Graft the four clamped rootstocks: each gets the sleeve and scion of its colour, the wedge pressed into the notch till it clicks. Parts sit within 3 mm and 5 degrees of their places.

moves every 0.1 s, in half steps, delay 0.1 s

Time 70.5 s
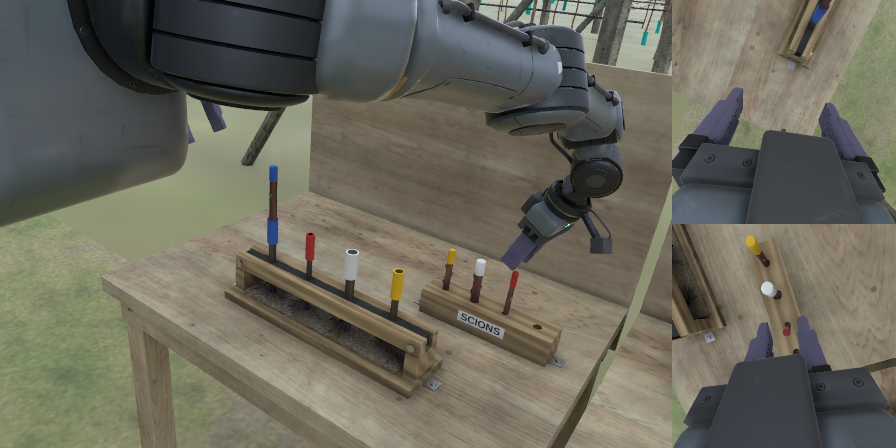C526 R585618466471591531574500568032e551529394 L442586513539591484461500408094e351520491

hold
R498514499
R498528499
R497538498
R498538499
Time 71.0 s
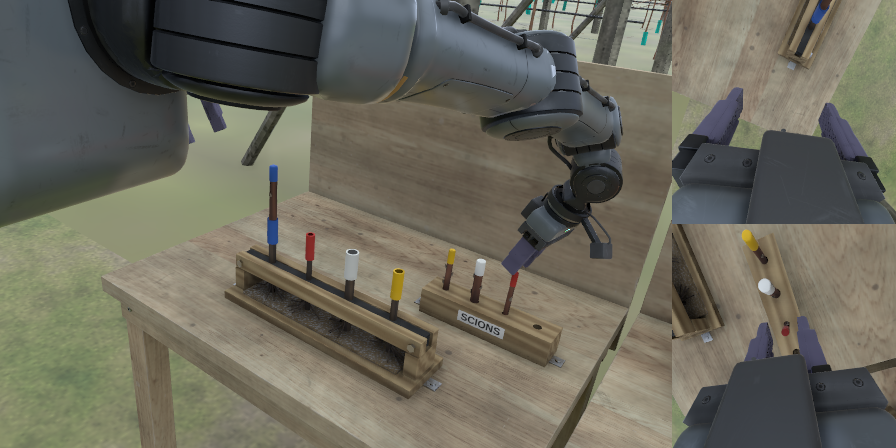C526 R585622466471591531574500567032e549532396 L442586513539591484461500408094e351520491

R501534498
R502524501
R502514501
hold
R500500500
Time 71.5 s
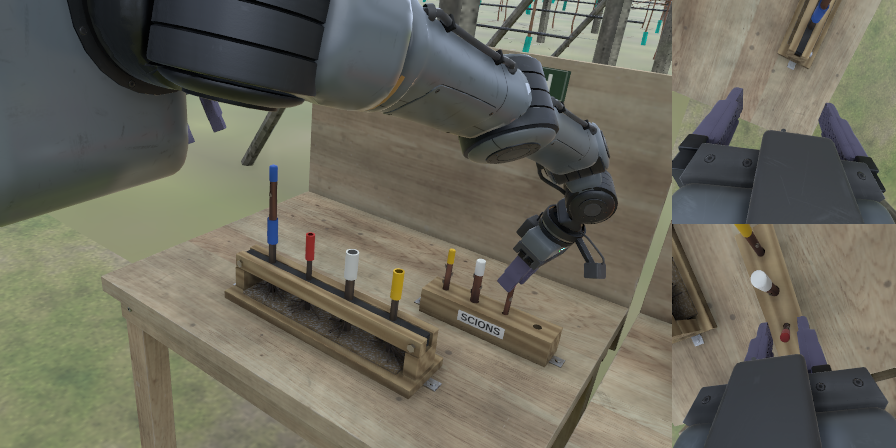C526 R585629466471591531574500567032e545537397 L442586513539591484461500408094e351520491

R500500500500500500468
hold
hold
hold
hold
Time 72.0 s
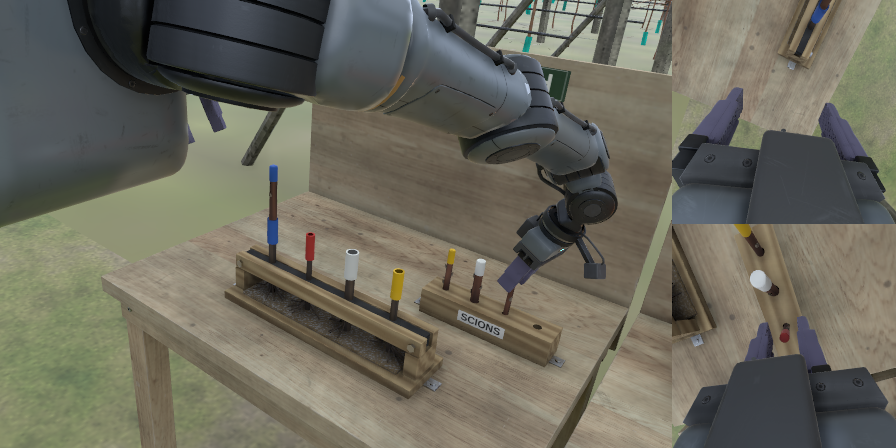C526 R585629466471591531574500567018e546537397 L442586513539591484461500408094e351520491

hold
hold
hold
R500482500
R500462500
R502434501
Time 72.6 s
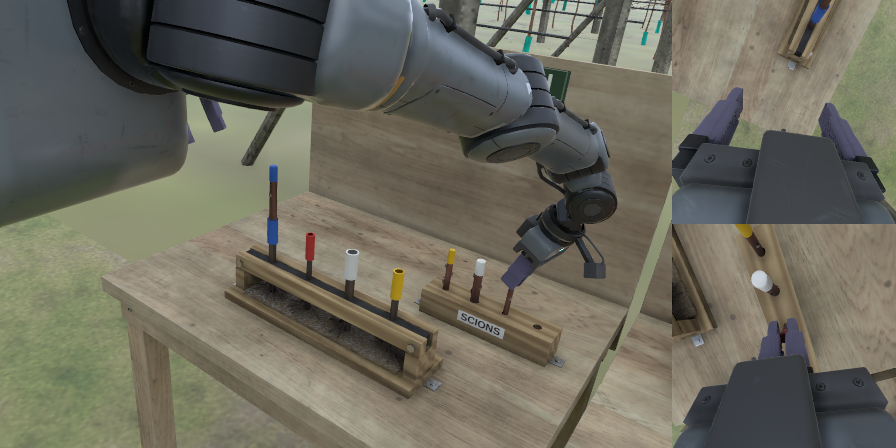C526 R584626466472591531574500567009e548534396 L442586513539591484461500408094e351520491

R496416499500502500500
R479416501500506500500
R459424501497508500500
R432444506497514500500
R411460510498520499500
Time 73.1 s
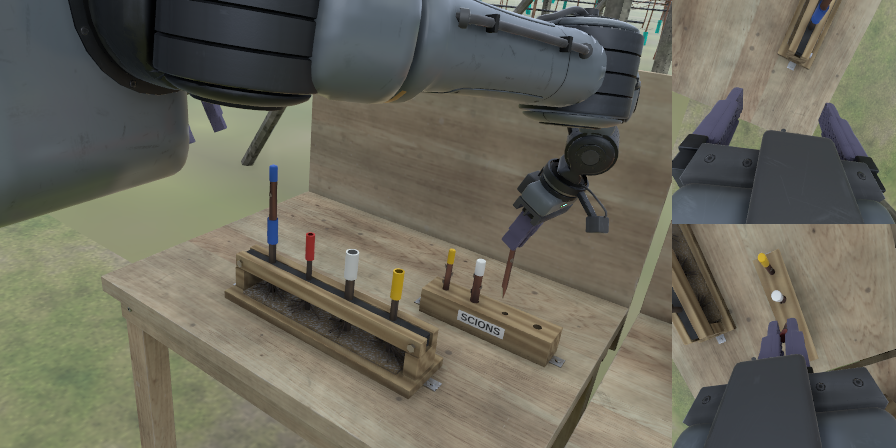C526 R578606466474591532578500563009e562523379 L443586513539591483461500408094e351520491

R399470510500524497500
R394472510498524499500
R393474511498524499500
R393474511497524498500
R394474510496524499500
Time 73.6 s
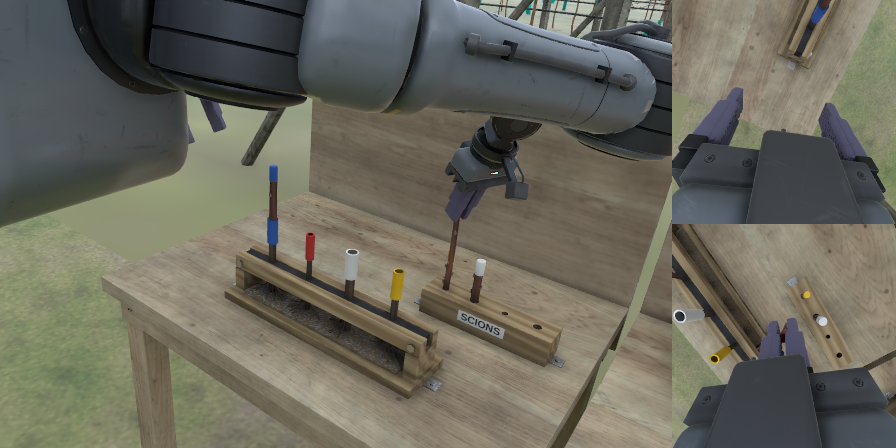C526 R551598469485592536590498543009e565527372 L442586513539591484461500408094e351520491

R394476510496526499500
R394476510497526498500e480492545
R394474510496524499500e477470556
R394474510497524500500e473444565
R397474509496526499500e461434574
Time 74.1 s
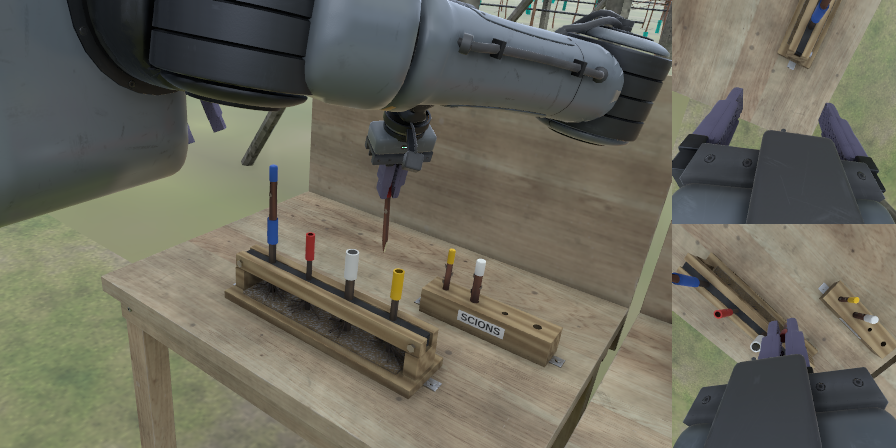C526 R521590472494593535598498521009e559521385 L442586513539591484461500408094e351520491

R400476509496524499500e453430575
R407478509497522500500e445426571
R429484504497518500500e451438553
R453486502497512500500e462460536
R476494502e482490517
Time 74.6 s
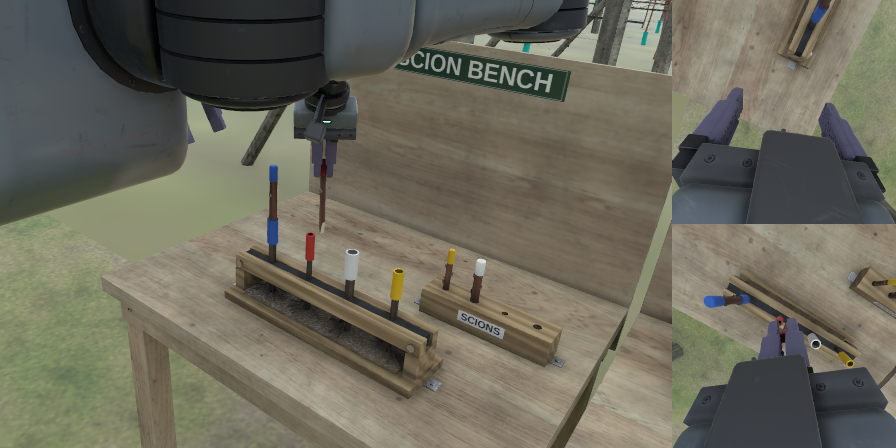C526 R497585474502594533600497501009e546504402 L442586514539591484461500408094e351520491

R493498502500502500500e492500507
R500500500
hold
hold
R499506502502494501500
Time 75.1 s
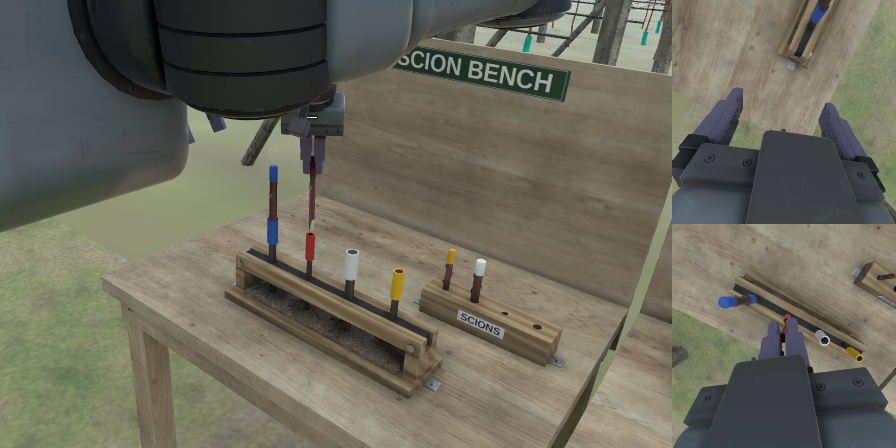C526 R496584474503595532600497499009e546504402 L443586513539591484461500408094e351520491

R497510500503488500500
R497512500503490500500
R499510502
R500510500
R500510500
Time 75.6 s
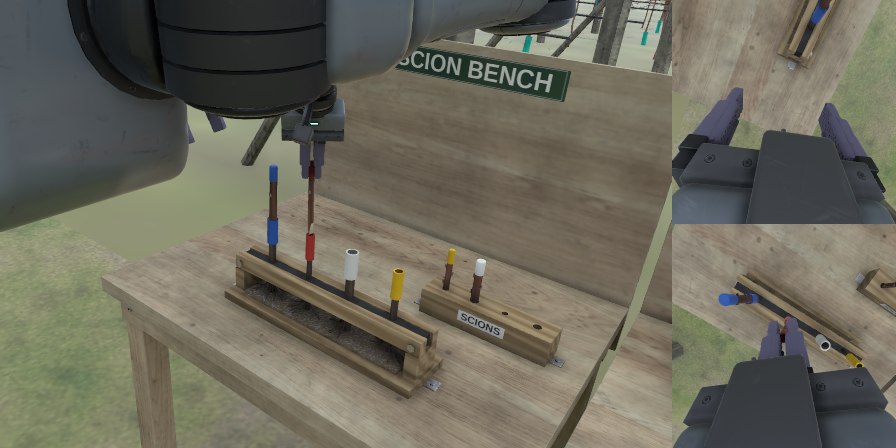C526 R495587474501594534600497506009e547506402 L442586513539591484461500408094e351520491

hold
R500502500
hold
hold
R502506497
R502514494
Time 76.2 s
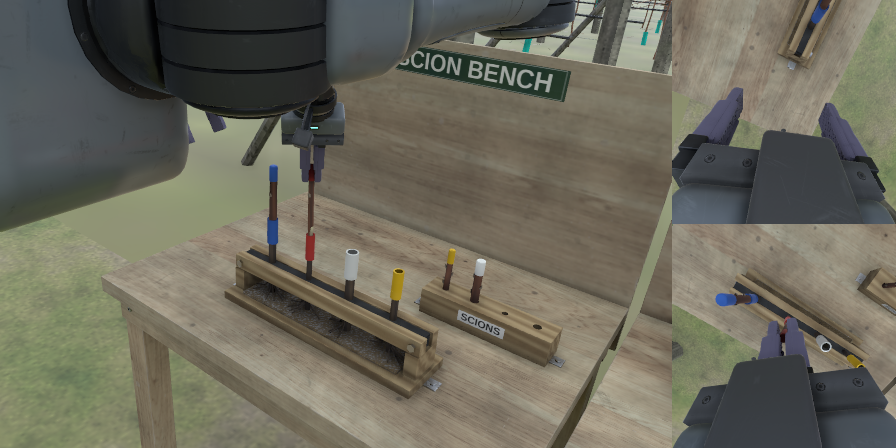C526 R495588474501594534600497506009e547507401 L442586513539591484461500408094e351520491

R499516494
R500514497
R500512497
R500510497
R501508498500500500500
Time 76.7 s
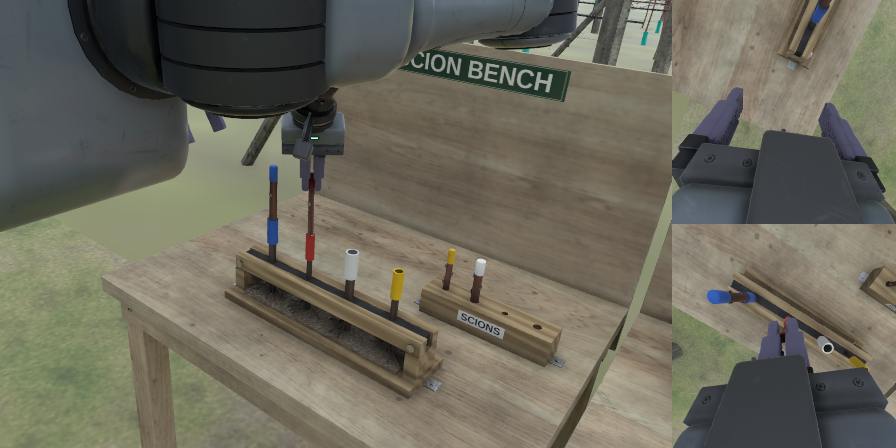C526 R495592473500594535600498506009e547509401 L442586514539591484461500408094e351520491

R501508498503500502500
R502508497508500503500
R502508494510500503500
R501508496509500502500
R500514497
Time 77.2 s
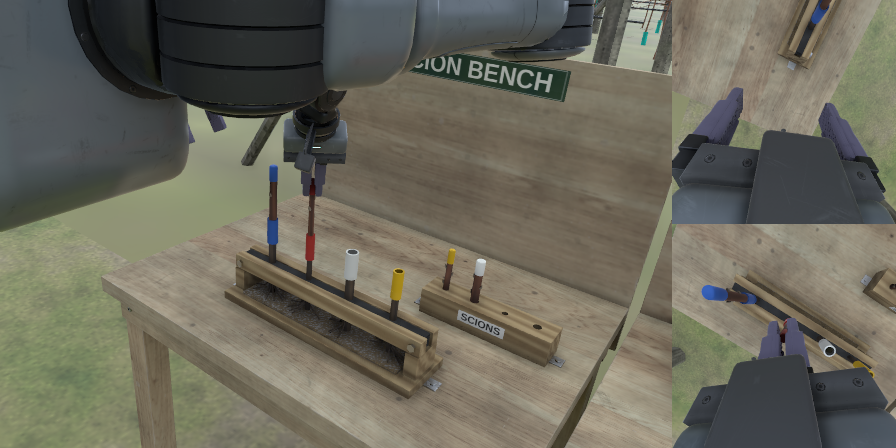C526 R496593472498591541600499505009e551512397 L443586513539591484461500408094e351520491

R500520497
R498522499
R498524499
hold
R498522496498500499500
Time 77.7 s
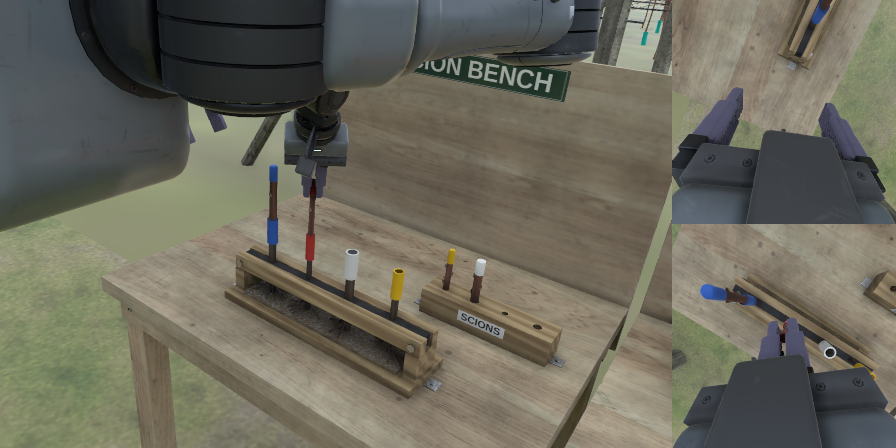C526 R496594472498591542600500505009e552513396 L443586514539591484461500408094e351520491

hold
hold
R498512499
R497504498
R498498499
R498494499
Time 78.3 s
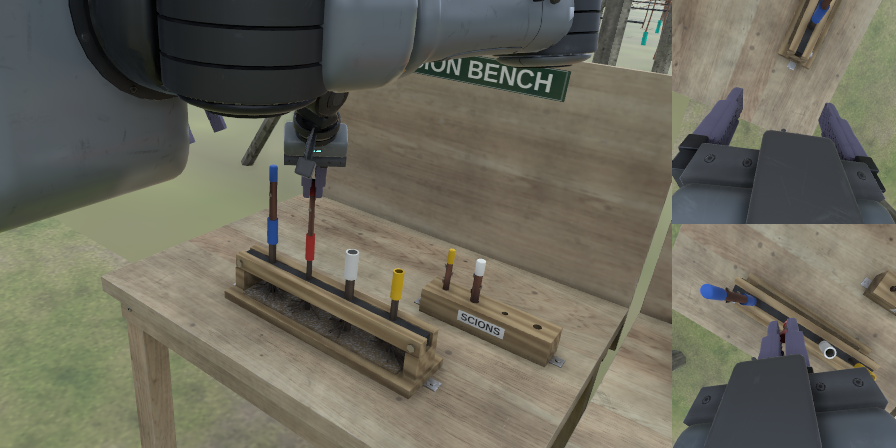C526 R496594472498590543600499505009e552513396 L443586514539591484461500408094e351520491

Re498486506
hold
hold
hold
R498496499
R498498499500500500528
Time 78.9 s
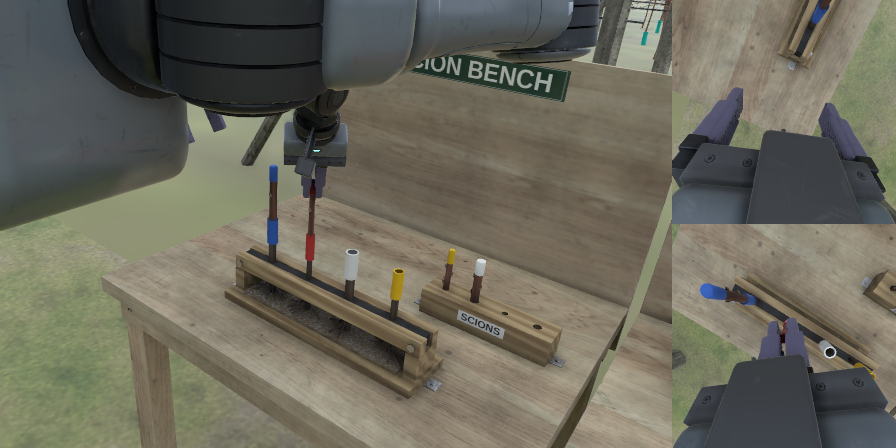C526 R496594472498591542600499505009e551512397 L443586514539591484461500408094e351520491

hold
hold
hold
hold
hold
hold
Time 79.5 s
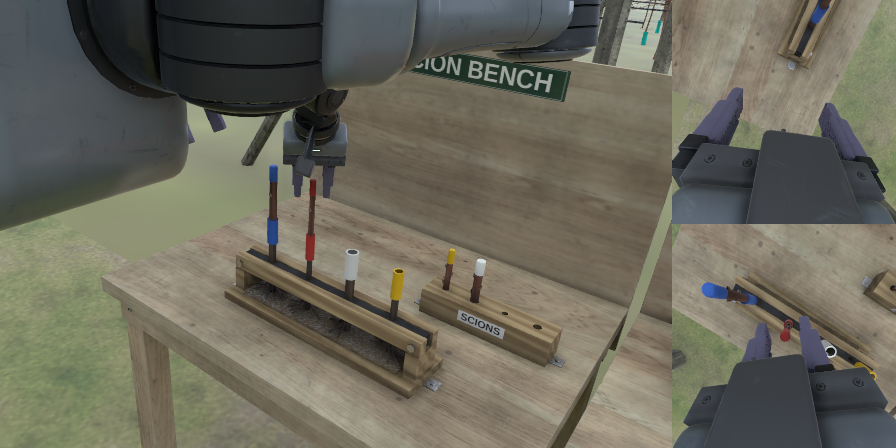C526 R496594472498591542600499505037e551511397 L442586513539591484461500408094e351520491

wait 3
R500486500
R500466500
R503444500
R507430500500502500500
R523446503498508499500
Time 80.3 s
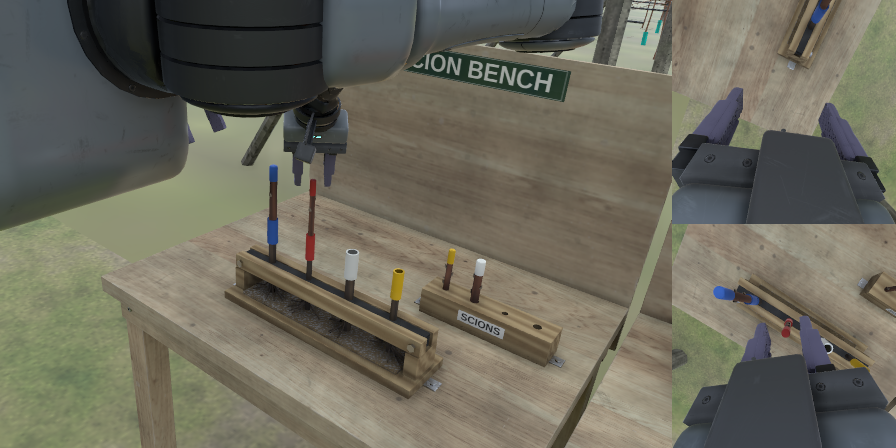C526 R496584472498591542600499505037e552505396 L442586513539591484461500408094e351520491

R543474503498514499500
R563508503500522500500e518498476
R580534504502526501500
R589546503500528500500
R590550504500530500500
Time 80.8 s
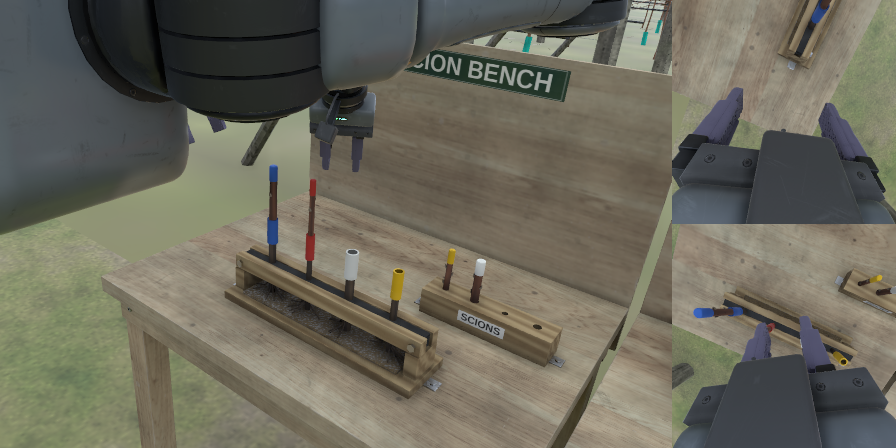C526 R512584473506591542599499487037e556507390 L443586513539591484461500408094e351521491

R589550505500530500500
R590550501500530500500
R589548503500530500500e512524484
R589550503500530500500e510520487
R589550503501528498500e506524489
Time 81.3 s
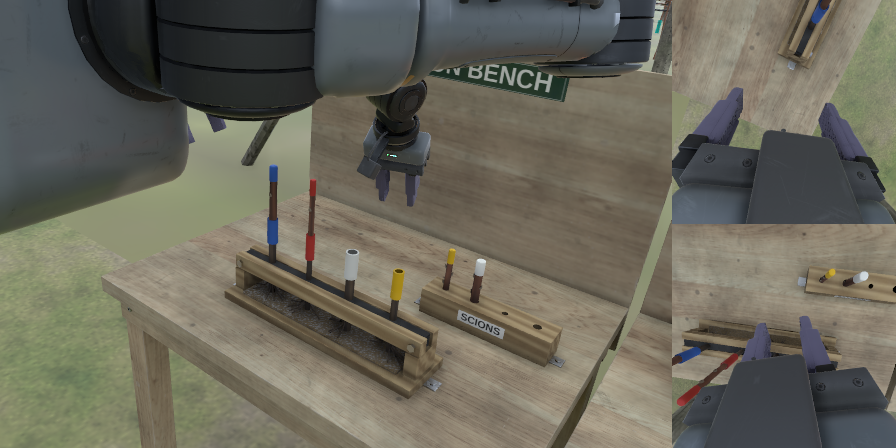C526 R537598474517591538591500459037e560514385 L442586513539591484461500408094e351520491

R589550503503528500500e505524491
R590550501502530501500
R589546503500530500500
R583546503500528500500
R576544503501526498500
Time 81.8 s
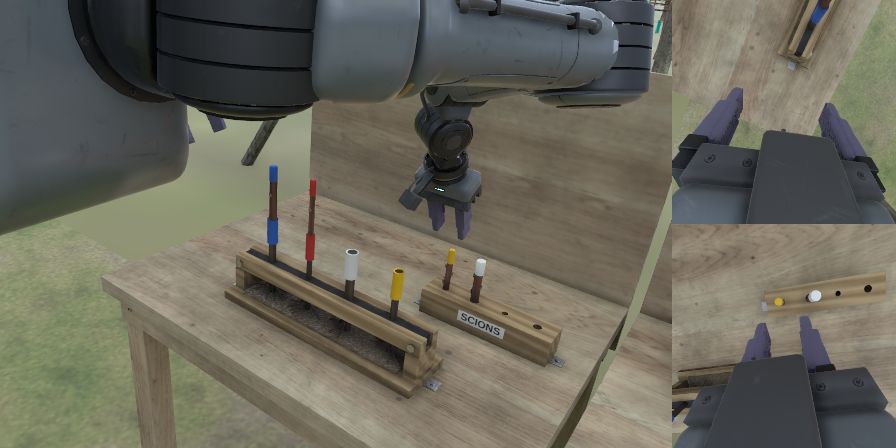C526 R562611474527591532576500435037e559522385 L443586513539591484461500408094e351521491

R558532499501520498500
R536520500500512500500
R517508501
R504502501
hold
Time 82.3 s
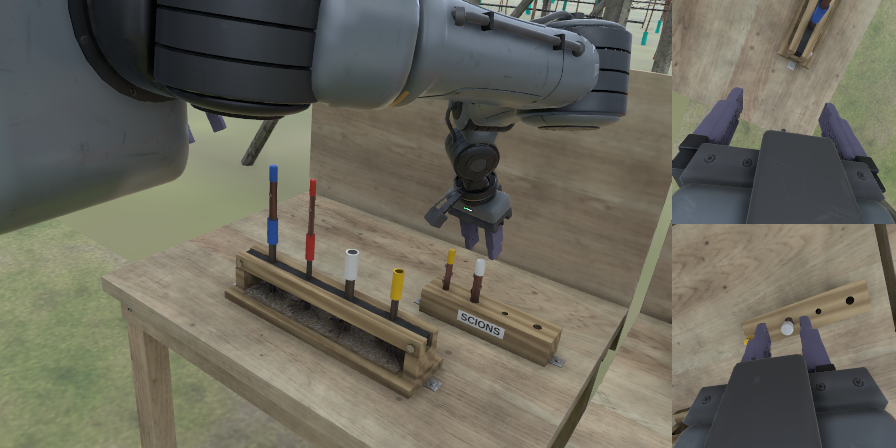C526 R573618474531591528567500426037e558525387 L442586513539591484461500408094e351521491

R500500500
R500502500 Le502490501
R500514500
R502528501
R498538499
R500538500
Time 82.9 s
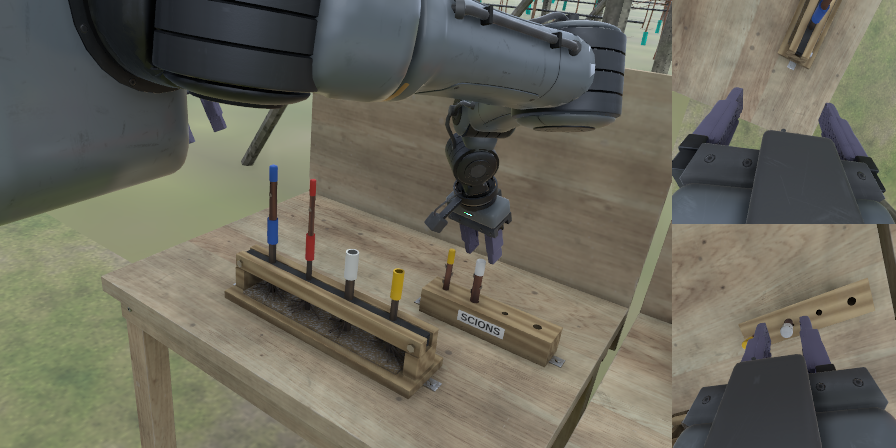C526 R574622474531591528567500426037e556528388 L442586513539591484461500408094e351519491

R500534500
R500524500
R500512500
hold
hold
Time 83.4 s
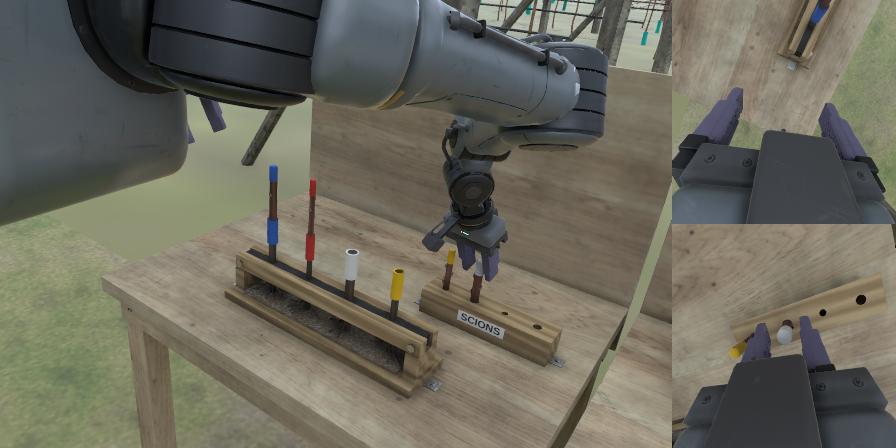C526 R573629474531591528568500426037e555531388 L442586513539591484461500408094e351519491

R500500500500502500462
hold
hold
hold
hold
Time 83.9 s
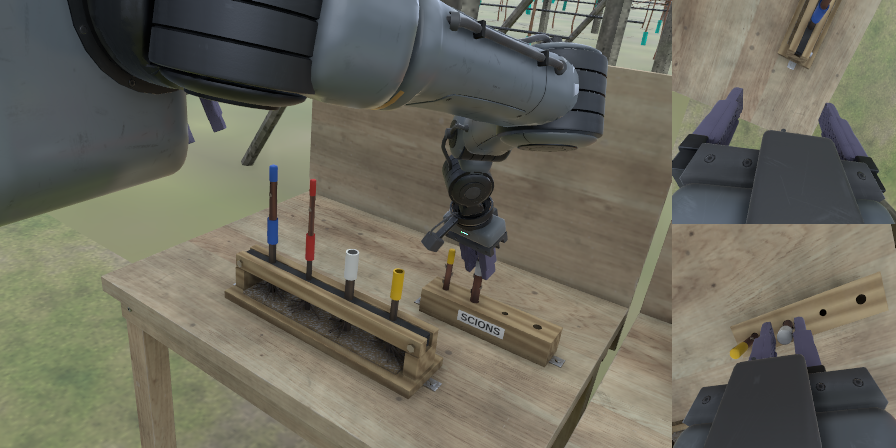C526 R573629474531591528567500426016e554531389 L442586513539591484461500408094e351519491

hold
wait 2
R500484500
R500464500
R502436501e515462494
R500418500500498500500e520450487
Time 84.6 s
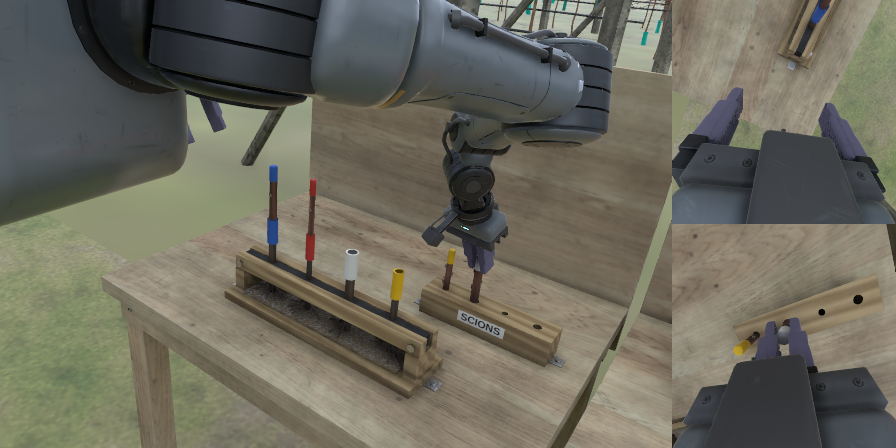C526 R573623474531591528567500426015e556527387 L442586513539591484461500408094e351519491

R494416498500492500500e521450483
R484430495499486502500
R471450495499478502500
R461466495498470503500
R455478493498466503500
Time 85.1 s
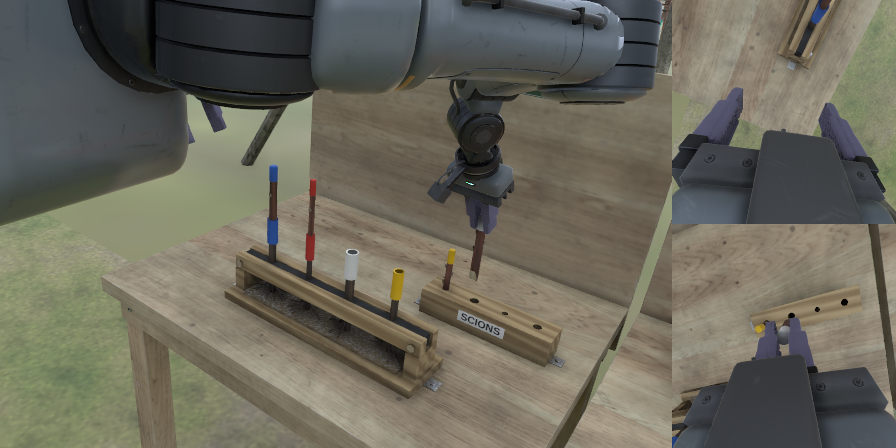C526 R569605474527591532577500436015e561517382 L443586513539591484461500408094e351519491

R455480493498464503500
R453482492498464503500
R453480492498464503500
R453480492499464502500e508478486
R453482492498464503500
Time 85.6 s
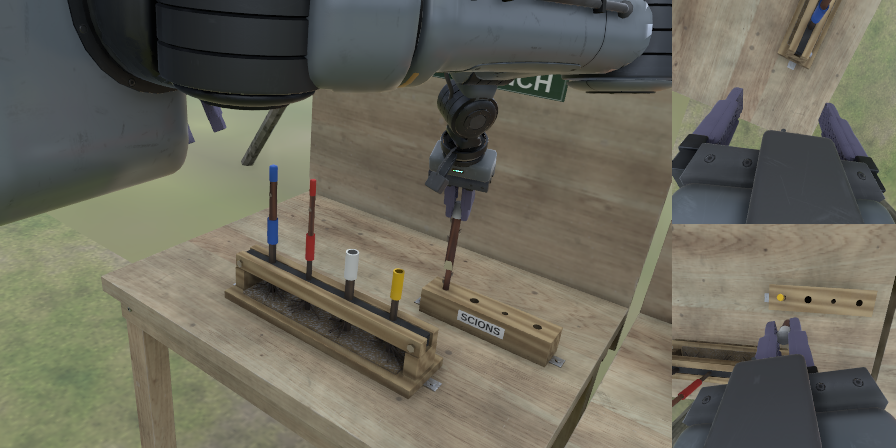C526 R556599471512592537594501465015e564512377 L442586513539591484461500408094e351519491

R455482490498462503500
R453482489498464503500
R453482489496464502500
R455480490497464500500
R453480492497464500500
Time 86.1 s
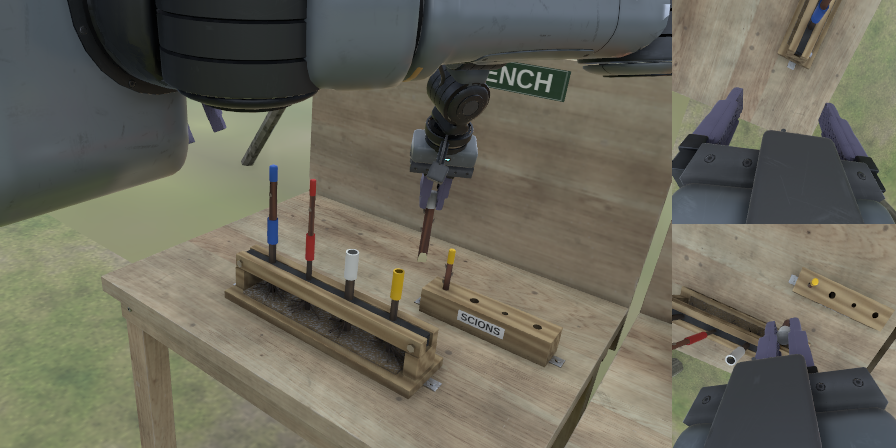C526 R543594469498593536600502500015e565509375 L442586513539591484461500408094e351519491

R453482489496464502500
R456482489496464502500
R456482489497464500500e497478508
R453482489497464500500 Le500500500
R453480489497464500500
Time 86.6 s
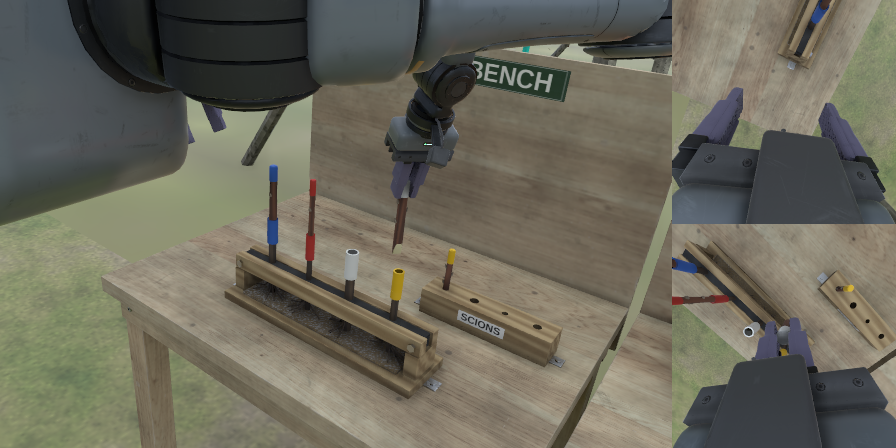C526 R530588466486594531594503534015e564504377 L443585513539591484461500408094e351519491

R455482486496462499500
R457478490496464499500e488472519
R456482489497464500500
R457482487497464500500
R461490488496468499500
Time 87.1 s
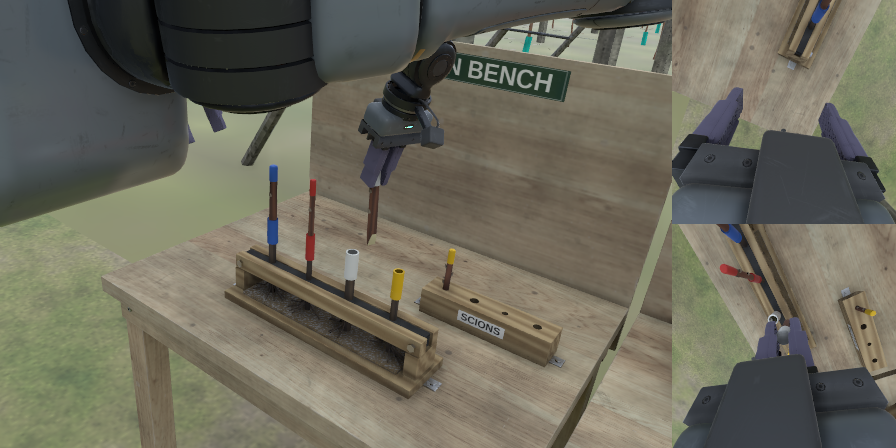C526 R518583462477595521577505564015e561499382 L442586514539591484461500408094e351519491

R468500493497474500500
R479508494498484499500
R490512497500492500500
R496510499
hold
